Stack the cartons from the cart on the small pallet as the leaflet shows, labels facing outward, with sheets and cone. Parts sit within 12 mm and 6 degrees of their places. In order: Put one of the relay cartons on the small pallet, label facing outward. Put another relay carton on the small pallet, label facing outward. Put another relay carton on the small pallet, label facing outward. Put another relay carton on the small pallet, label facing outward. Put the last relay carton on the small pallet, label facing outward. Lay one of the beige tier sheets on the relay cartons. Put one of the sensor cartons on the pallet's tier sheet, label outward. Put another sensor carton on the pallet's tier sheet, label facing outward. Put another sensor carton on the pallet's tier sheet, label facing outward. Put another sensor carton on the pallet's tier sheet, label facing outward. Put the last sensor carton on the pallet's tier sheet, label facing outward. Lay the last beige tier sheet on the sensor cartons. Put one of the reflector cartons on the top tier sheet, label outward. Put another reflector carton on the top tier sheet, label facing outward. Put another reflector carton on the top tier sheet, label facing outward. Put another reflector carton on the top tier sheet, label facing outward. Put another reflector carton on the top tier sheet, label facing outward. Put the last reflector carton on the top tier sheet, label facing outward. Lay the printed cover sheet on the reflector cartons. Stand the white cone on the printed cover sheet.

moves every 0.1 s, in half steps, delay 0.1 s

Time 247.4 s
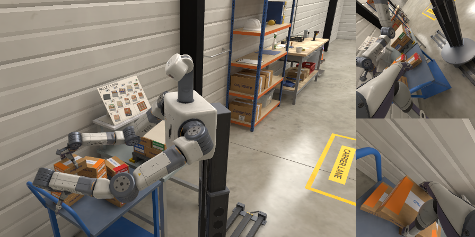C524 R340738618508599509420501559096t515486621i521612619m504611624r488610620l472605601e429703633 L379719506488599505453499412096t515528614i521379614m504378615r487378612l472382591e448672471

R584444601501522498500
R583458605499522497500
R585470611499522497500e562498583
R585478611500524500500e570494581
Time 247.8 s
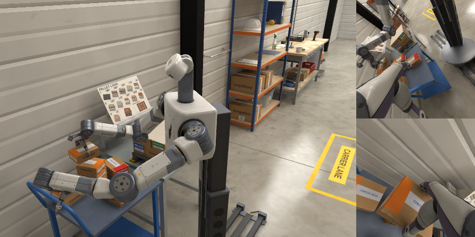C524 R356728637510599507429502571096t515486621i521612619m504611624r488611620l472605601e439705648 L379719506488599505453499412096t515528614i521379614m504378615r487378612l472382591e448672471

R585484613500524500500
R585488613501524498500
R586492616501524498500t496517502r501492502
R585492613501524498500
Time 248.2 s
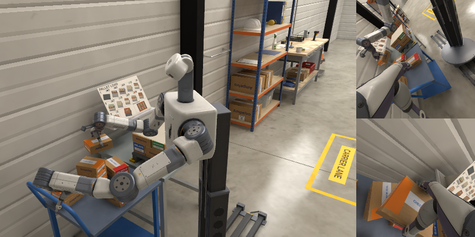C524 R373725659511599506441502581096t515486621i521612619m504611624r488611620l472605601e454704663 L379719506488599505453499412096t515528614i521379614m504378615r487378612l472382591e448672471

R585490613501524498500
R586488609501526498500t495515502m501486502r501491503
R586486609500528500500
R588486608500528500500e574494522
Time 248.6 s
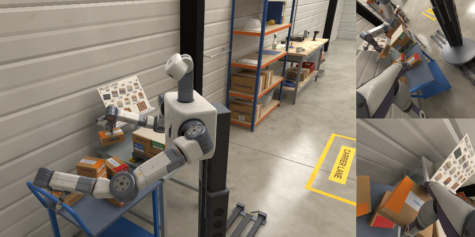C524 R390724682512599504456502590096t515487622i521613619m504611624r488611620l472605601e470703672 L379719506488599505453499412096t515528614i521379614m504378615r487378612l472382591e448672471

R591484608501528498500t495514502r501489503e571492518
R591484608503530499500e564492511
R590486605503532499500e556494504
R592490603501534498500e550496503
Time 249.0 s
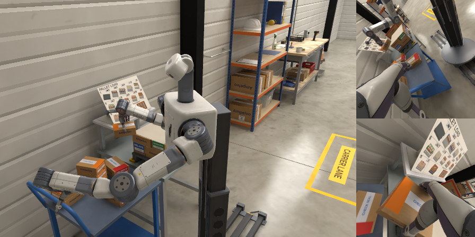C524 R407721703512599501475502597096t515487622i521613619m504611624r488611620l472605601e485702675 L379719506488599505453499412096t515528614i521379614m504378615r487378612l472382591e448672471

R593490604501534498500e543494503
R593492604501536498500e538494502
R593492604501536498500e533492504
R595494605501536498500e526488507
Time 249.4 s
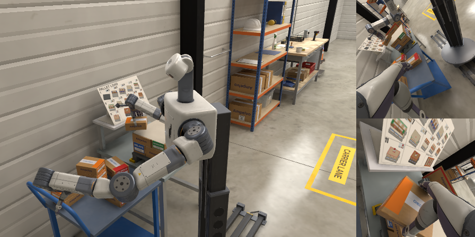C524 R426720723512599498498502600096t515487622i521613619m504611624r488611620l472605601e494701675 L379719506488599505453499412096t515528614i521379614m504378615r487378612l472382591e448672471

R596496604500536500500e523486509
R594498603502538501500e516484512
R593498601503538499500e509480515
R593500601501538498500e504474521
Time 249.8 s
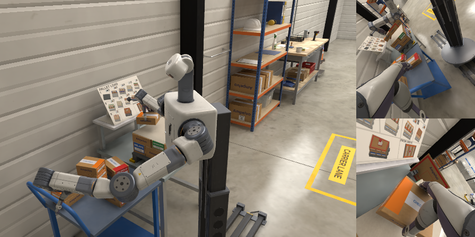C524 R445719744511599495523503597096t515487622i521613619m504611624r488611620l472605601e498698677 L379719506488599505453498412096t515528614i521379614m504378615r487378612l472382591e448672471

R594504603501536498500t495513502r501489503
R592510599501536498500
R584516589503532499500
R568518572503526499500
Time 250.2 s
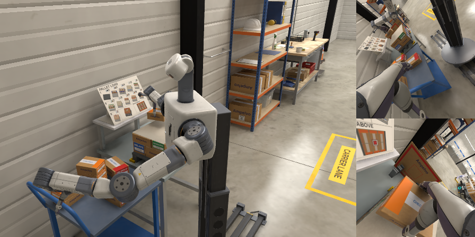C524 R463721763510599492547503588096t515486621i521612619m504611624r488611620l472605601e498693681 L379719506488599505453498412096t515528614i521379614m504378615r487378612l472382591e448672471

R553518556503520499500
R532512536503514499500
hold
hold
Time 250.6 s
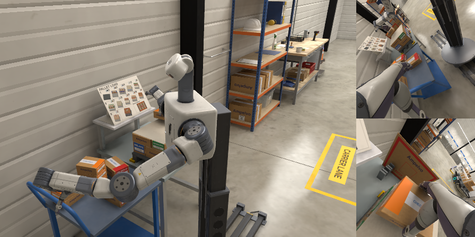C524 R473724773509599491558503582096t515486621i521612619m504611624r488611620l472605601e495688685 L379719506488599505453498412096t515528614i521379614m504378615r487378612l472382591e448672471

R498498499501500498500
hold
hold
R497512498502500501500
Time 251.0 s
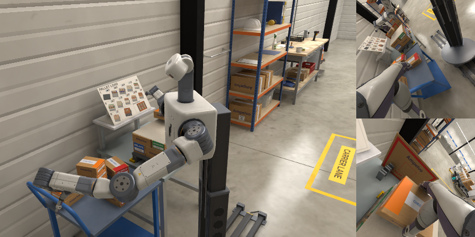C524 R473724774509599491558502582096t515486621i521612619m504611624r488611620l472605601e495688685 L379719506488599505453498412096t515528614i521379614m504378615r487378612l472382591e448672471

R493526496503498502500
R494534494t497514502r501488503
R493530496
R497526498
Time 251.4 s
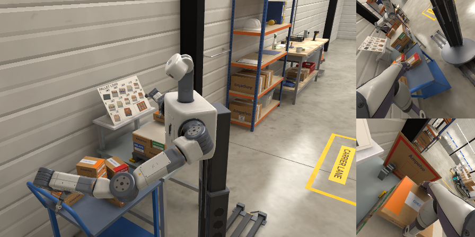C524 R471729773508599493557501582096t515486621i521612619m504611624r488610620l472605601e495690684 L379719506488599505453498412096t515528614i521379614m504378615r487378612l472382591e448672471

R499522497t497510502i500494503m501490502r500491503l500499501
R501514498t499503501i500498501m500497501r500497501l500500501
Rt500499499i500501499m500501499r500501499l500501499
R500504500499500502500t499497498i500503498m500503498r500503498l500504497
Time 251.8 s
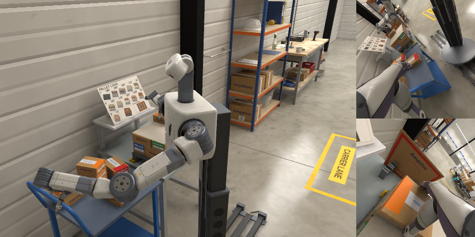C524 R471733773509599493557501582096t516485621i521614619m504611624r488611620l472605602e494691683 L379719506488599505453498412096t515528614i521379614m504378615r487378612l472382591e448672471

Rt498496498i500504497m500505497r500504497l500505496
R500502500t499491495i500508494m500507494r500508494l500509493
Rt502491495i500509494m500506495
Rt500495496i500504498
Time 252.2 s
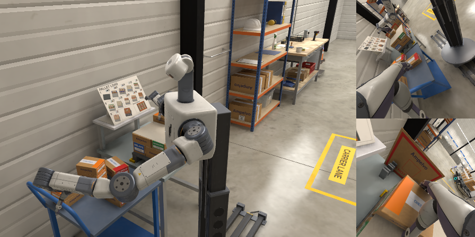C524 R471734773508599493557501582096t515478618i521620614m504618619r488617615l472612596e494692683 L379719506488599505453498412096t515528614i521379614m504378615r487378612l472382591e448672471

R500498500t500499499i500497503m500501499r500501499l500503498
Rt499500500
Ri500496503
hold
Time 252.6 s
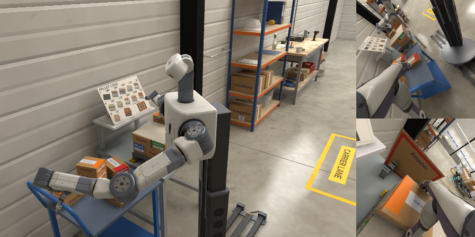C524 R471733773508599493557501582096t515475615i521619615m504620617r488620613l471617593e494692683 L379719506488599505453498412096t515528614i521379614m504378615r487378612l472382591e448672471

hold
R500474500t500498498i500503498m500502498r500502499l500502498
R500450500e510482511
R500434500498500499500
R501440498498500496500r500501499
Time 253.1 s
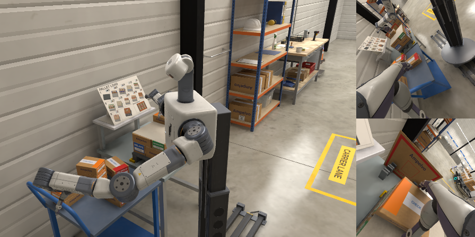C524 R471729773508599493557501582096t515476615i521621615m504621616r487621612l471618592e495690683 L379719506488599505453498412096t515528614i521379614m504378615r487378612l472382591e448672471

R500460500
Rt502498499
hold
hold
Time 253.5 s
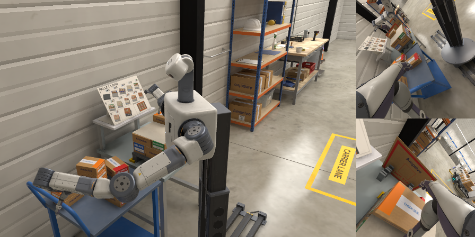C524 R471721773509599492557501582096t513473614i521622614m504622615r487622612l471618591e495687685 L379719506488599505453499412096t515528614i521379614m504378615r487378612l472382591e448672471

hold
B501501499
B507505496
B518513489
R497498498 B530523481
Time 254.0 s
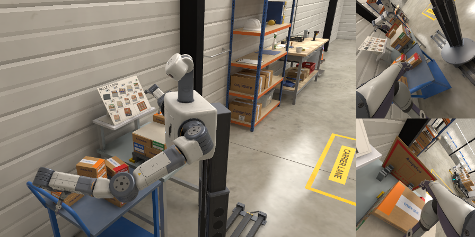C524 R472721772509599492557502582096t514473614i521622614m504622615r487622612l471618591e495687685 L378719506488599504452498412096t515528614i521379614m504378615r487378612l472382591e447672470

B540532474
B545536471
B545537471
B539534474
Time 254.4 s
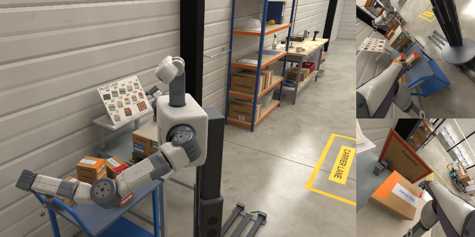C524 R475721759508599491563501578096t514473614i521622614m504622615r487622612l471618591e492687671 L364719500489599505447498415096t515528614i521379614m504378615r487378612l472382591e430672460

B530527479
B519517486
hold
hold
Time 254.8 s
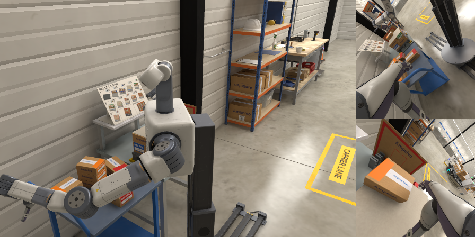C524 R477720746508599491568501574096t514473614i521622614m504622615r487622612l471618591e489687657 L350720494489599506441499419096t515528614i521379614m504378615r487378612l472382591e414672451

hold
hold
hold
hold
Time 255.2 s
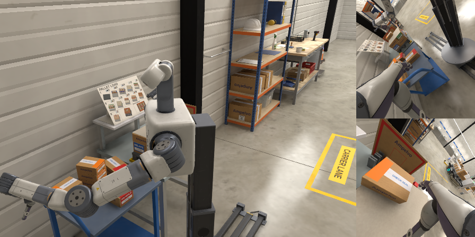C524 R478721747508599491568502574096t514473614i521622614m504622615r487622612l471618591e490687657 L351719495489599506441498419096t515528614i521379614m504378615r487378612l472382591e414672451

hold
hold
hold
R483496485500494500500
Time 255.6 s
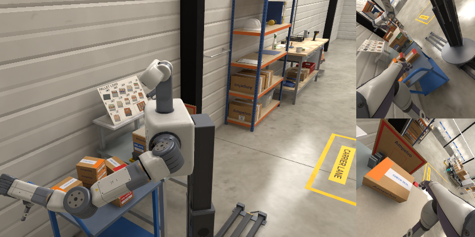C524 R477721747508599491568501574096t514473614i521622614m504622615r487622612l471618591e489687657 L350719494489599506442499419096t515528614i521379614m504378615r487378612l472382591e414672451

R464492464500488500500
R438490441500480500500
R423492427500474500500
R410500414500468500500
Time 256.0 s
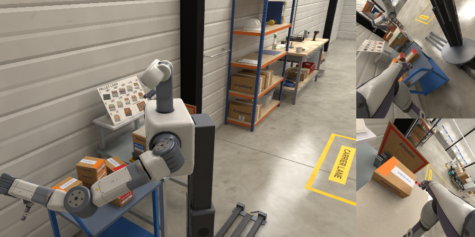C524 R471719741509599492562501578096t514473614i521622614m504622615r487622612l471618591e491691654 L350719495489599506441498419096t515528614i521379614m504378615r487378612l472382591e414672451

R405508411497466501500e508536467
R401516409497466501500e503530472
R401520409497468501500e500528474
R400524406499468502500e494528475
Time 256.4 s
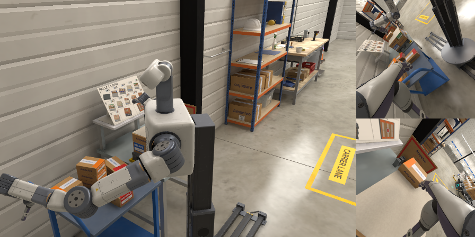C524 R453720724511599494543501590096t514473614i521622614m504622615r487622612l471618591e493698647 L350719495489599506441498419096t515528614i521379614m504378615r487378612l472382591e414672451

R401524409499466502500
R401526409497466501500
R400526410497466501500
R400526410498468499500e475514492
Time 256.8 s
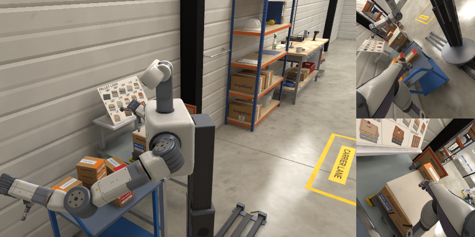C524 R434725706512599497522501598096t514473614i521622614m504622615r487622612l471618591e491703643 L350719494489599506441498419096t515528614i521379614m504378615r487378612l472382591e414672451

R400526410500466500500e473512495
R402526412499466502500e467512496
R403528410499466502500e461514495
R403526410497468501500e455510496
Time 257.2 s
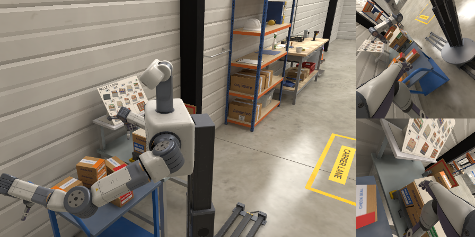C524 R414730688513599499499501600096t514473614i521622614m504622615r487622612l471618591e485706641 L350719495489599506441498419096t515528614i521379614m504378615r487378612l472382591e414672451

R403526410497468501500
R402526412499466502500
R402528412499466502500
R405528411499466502500
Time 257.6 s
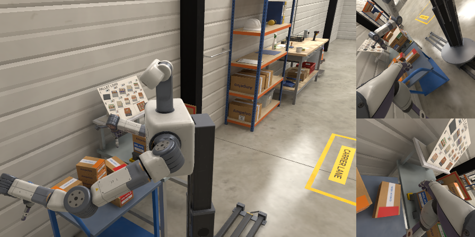C524 R395735670513599502477501597096t514473614i521622614m504622615r487622612l471618591e475708640 L350719495489599506441498419096t515528614i521379614m504378615r487378612l472382591e414672451

R405526411499468502500
R403528410500468500500e432508481
R401528409500466500500e428506479
R405530411499466502500
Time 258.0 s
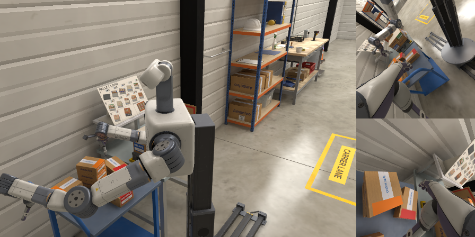C524 R375741653512599504456501590096t514473614i521622614m504622615r487622612l471618591e462711637 L350719495489599506441498419096t515528614i521379614m504378615r487378612l472382591e414672451

R405530411497468501500
R405532411499468502500
R404532413499468502500
R405538411499466502500
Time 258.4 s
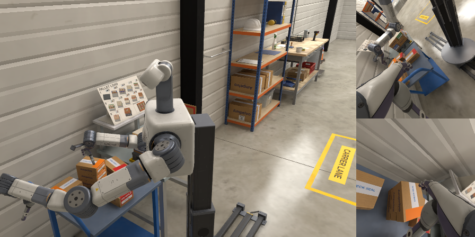C524 R356747635511599507437502577096t514473614i521622614m504622615r487622612l471618591e448712630 L350719495489599506441498419096t515528614i521379614m504378615r487378612l472382591e414672451

R405540414499466502500
R410546417499468502500
R420548427499472502500
R440550444500478500500
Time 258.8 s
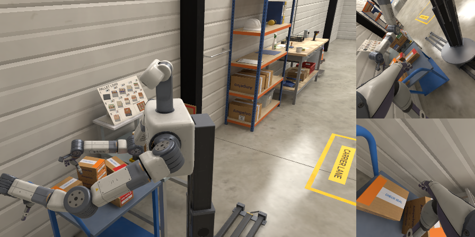C524 R338755618509599509421502561096t514473614i521622614m504622615r487622612l471618591e434712620 L350719495489599506441498419096t515528614i521379614m504378615r487378612l472382591e414672451

R461544464500486500500
R483530482
R496514495499498502500
hold
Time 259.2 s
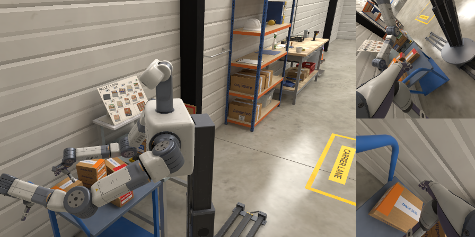C524 R328763610509599510414502552096t514473614i521622614m504622615r487622612l471618591e427710613 L350719494489599506441498419096t515528614i521379614m504378615r487378612l472382591e414672451

hold
R500500500
R500512500
R498532499
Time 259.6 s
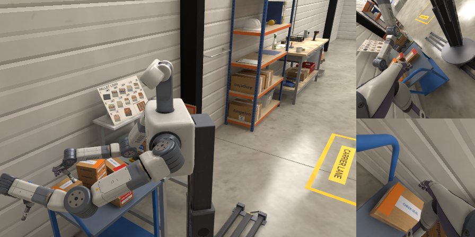C524 R329763610508599510414502552096t514473614i521622614m504622615r487622612l471618591e427711613 L350719495489599506441498419096t515528614i521379614m504378615r487378612l472382591e414672451

R500548500
R500552500
R500548500
R500544500
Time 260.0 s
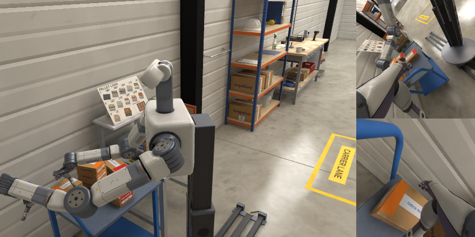C524 R328771610508599510414502552096t514473614i521622614m504622615r487622612l471618591e427711611 L350719495489599506441498419096t515528614i521379614m504378615r487378612l472382591e414672451

R500534500
R500518500
hold
hold
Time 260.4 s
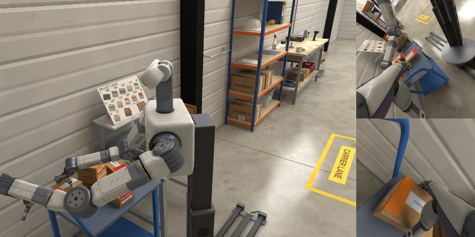C524 R328778610508599509414502552096t514473614i521622614m504622615r487622612l471618591e426711608 L350719495489599506441498419096t515528614i521379614m504378615r487378612l472382591e414672451

Rt501505503i500495503m500496503r500496503l500495505
hold
Ri500496503m500496503r500496503l500495505
Ri500497502m500496503r500496503l500495504
Rt500501501i500497502m500496503r500496503l500495504
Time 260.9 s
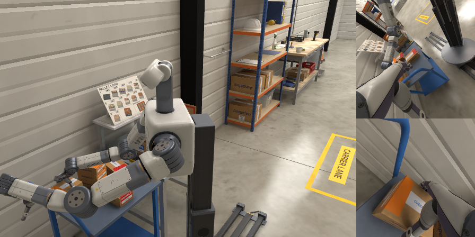C524 R328778610508599509414502552096t515477616i521617617m504618618r488618614l471613596e426711608 L350719495489599506441498419096t515528614i521379614m504378615r487378612l472382591e414672451

Rt500497498i500498501m500495503r500495503
Rt500495497i500502499m500495503r500495503l500494504
Rm500495503r500495503l501493504
Rm500496503r500496503
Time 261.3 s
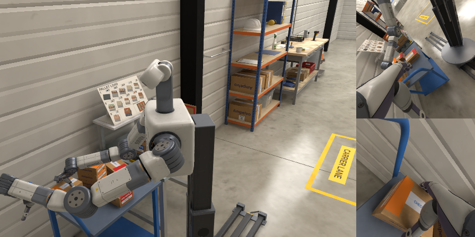C524 R328778610508599510414502552096t515475616i521616618m504612622r488613618l471608600e426711608 L350719495489599506441498419096t515528614i521379614m504378615r487378612l472382591e414672451

Rt500505503i500498501m500499500r500498501l500502498
Rt500514506i500493503m500497499
Rt501522508i500489505m500494500r500498500
Rt501520506i500489504r500495501l500502499
